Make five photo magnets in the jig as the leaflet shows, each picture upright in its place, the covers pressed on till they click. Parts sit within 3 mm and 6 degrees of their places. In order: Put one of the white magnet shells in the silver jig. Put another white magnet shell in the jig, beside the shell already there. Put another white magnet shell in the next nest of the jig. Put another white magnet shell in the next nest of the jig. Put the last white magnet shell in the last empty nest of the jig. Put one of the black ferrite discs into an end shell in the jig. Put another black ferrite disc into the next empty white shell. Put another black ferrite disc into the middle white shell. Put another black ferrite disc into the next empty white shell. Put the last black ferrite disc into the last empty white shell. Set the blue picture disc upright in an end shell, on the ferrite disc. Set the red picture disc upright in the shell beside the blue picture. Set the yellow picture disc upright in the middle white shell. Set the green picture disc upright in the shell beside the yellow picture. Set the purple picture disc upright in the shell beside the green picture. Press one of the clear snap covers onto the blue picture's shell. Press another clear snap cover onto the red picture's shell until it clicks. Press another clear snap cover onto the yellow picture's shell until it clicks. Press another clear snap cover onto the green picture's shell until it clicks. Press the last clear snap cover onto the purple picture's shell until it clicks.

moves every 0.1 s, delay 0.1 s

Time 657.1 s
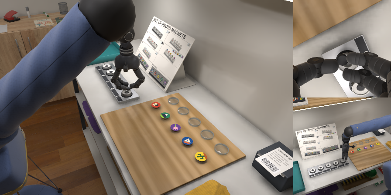C535 R479650487500600499400500507009t500483659i515516661m485512659e479533378

R495512509e506509509
R498507502
hold
hold
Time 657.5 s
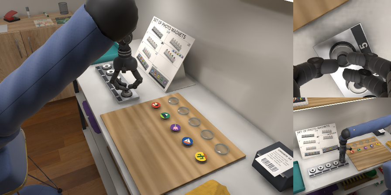C535 R477655491500600500400500507009t500483659i515516661m485512659e480536385

R498503500
R499507500
R499507500
R499505501t500502499
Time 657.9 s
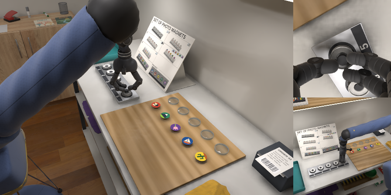C535 R477657491500600500400500507009t500483659i515516661m485512659e481537385

Rt500501500i500499500
Rt500499500i500501500m500501500
Rt500498500i500503500m500503500
Rt500496500i500504500m500505500
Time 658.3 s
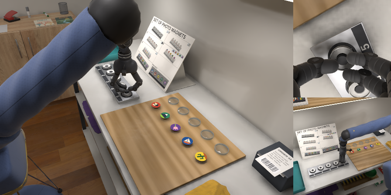C535 R477658491500600500400500507009t500483659i515517661m485512659e482538386

Rt500496500m500507501
hold
Ri500501499m500504501
Ri500500499
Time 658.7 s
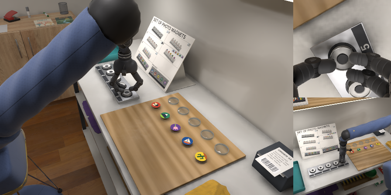C535 R477658491500600500400500507019t500478659i515520661m485519659e482538386

hold
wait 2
R499490500
R500482497
R509478486500499500500
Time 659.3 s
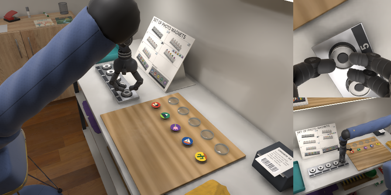C535 R478656491500600500400500507019t500478659i515520660m485520660e481537385

R519480474t500496500i500504500m500505500e498492471
R527487464t500490500i500510500m500510500e500495464
R532494459e503500460
R533498457t500494500e505504460
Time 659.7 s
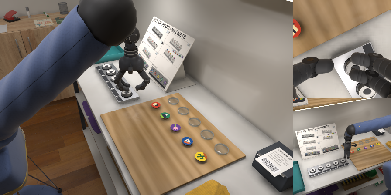C535 R487649478500600501400500506031t500472659i515525660m485525660e480533373

R533499457499499500500e504504462
R533499457e502504462
R533498457e501505464
R533499456e501506464
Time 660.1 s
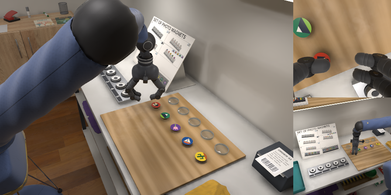C535 R502649459499600501400499505039t500469659i515530660m485529660e481535355

R533499457499499499500e500506466
R533498458e499506468
R532498458e498506470
R532499457e498506472
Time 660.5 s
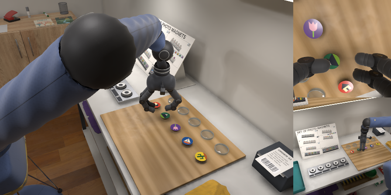C535 R517649439499600501400499504039t500469659i515530660m485529660e481537339

R533499457e498507473
R533499457500499499500e498507475
R532502458e499508478
R529507463e501510482
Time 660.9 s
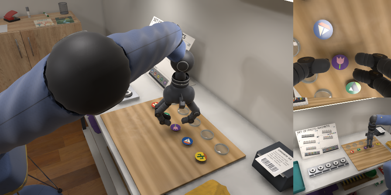C535 R532649420499600501400499503039t500469659i515530660m485529660e479540326

R523512471499500499500
R513514483
R505513493
R500507498
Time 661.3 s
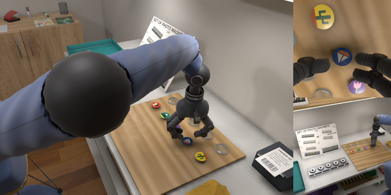C535 R541655409499600501400499503039t500469659i515530660m485529660e480544319

R499501500
hold
hold
R498504501
R498509502
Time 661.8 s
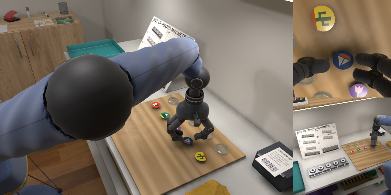C535 R541657408500600500400500503039t500469659i515530660m485529660e480545319

R499509501
R499506501
hold
R499500501
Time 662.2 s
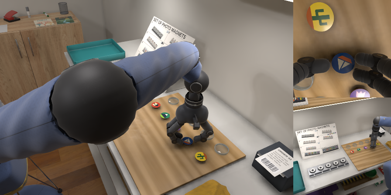C535 R541661409500600500400500503039t500469659i515530660m485529660e482547319

R499499500t500506500i500496500m500496500
Rt500507500i500495500m500495500
Ri500495500
Rt500499500i500495500m500499500
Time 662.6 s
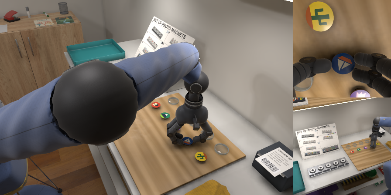C535 R541661409500600500400500503032t500473659i515527660m485527660e482547319

Rt500499499i500499499
hold
Rt500502499m500499500
Ri500499500
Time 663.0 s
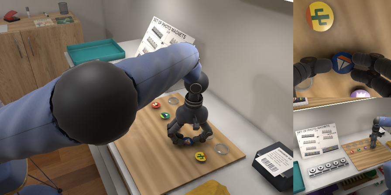C535 R541661409500600500400500503031t500472658i515526660m485526660e482547319

hold
Ri500498500
hold
R498497501
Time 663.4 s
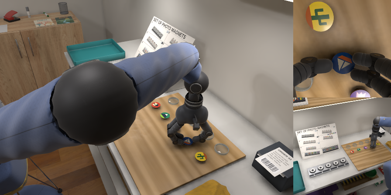C535 R541661409500600500400500503030t500473658i515526660m485525660e482547319

R498490501
R498482502
R491476512e495488509
R483474523500502500500e495485516
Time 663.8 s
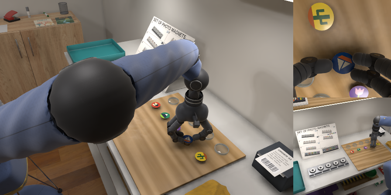C535 R540658409500600500400500503030t500473658i515526660m485525660e481546319

R476479535499504500500
R472488541500506500500
R471494543500506500500e505496526
R470497544500506501500i500497499m500499500e505496529
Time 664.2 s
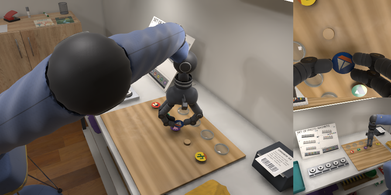C535 R531649423501600500400501509030t500473658i515526660m485525660e480540327

R469498545500506501500m500498500e506497530
R471498544501505500500t500502499e506499529
R470498544501505500500t500503499e506500530
R470499544501506500500e505500532
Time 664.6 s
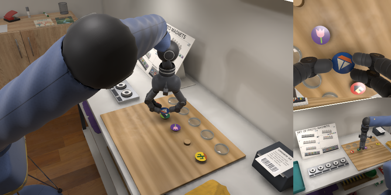C535 R519649442500600499402501518030t500473659i515526660m485525660e481537341

R470499545501506500500e504500534
R470499544500506501500e504501535
R470498543500506501500e503502535
R470498544501505500500e502502535
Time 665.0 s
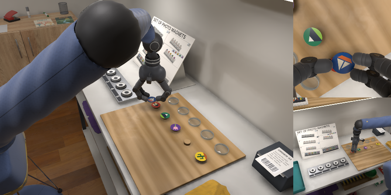C535 R506649462500600499404501527030t500473659i515526660m485525660e483536358

R469499544501505500500e501502537
R470499543501506501500e499502538
R470499545501506501500
R470499545501506500500
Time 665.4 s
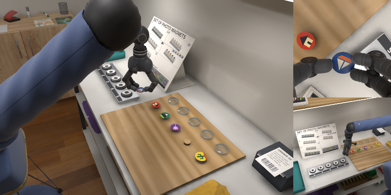C535 R493649482500600500406500535030t500473659i515526660m485525660e482536375

R470498544500506500500
R470498543500505500500e492503541
R470499544501505500500e490503541
R470499544501506500500e490505541
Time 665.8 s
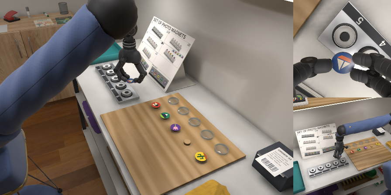C535 R481649501500600499410500543030t500473659i515526660m485525660e479537394

R470499544501506500500e489506542
R470499544501506500500e487507542
R470499543500505500500e485508541
R470499543500505500500e484509542
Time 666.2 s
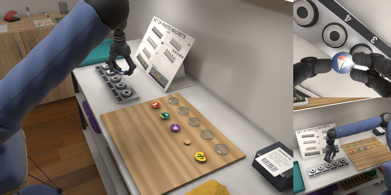C535 R468649521500600500414500552030t500473659i515526660m485525660e473538413

R470499544501506500500t500502499e482508542
R470499544501506500500e479508541
R470500543501505500500e477510542
R471502543501505500500e476512541
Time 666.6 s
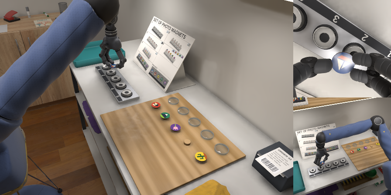C535 R455649541500600499419500559030t500473659i515526660m485525660e464541432

R474507539501506500500
R478512531501506500500t500503499
R487514518501505500500
R495512507501503499500
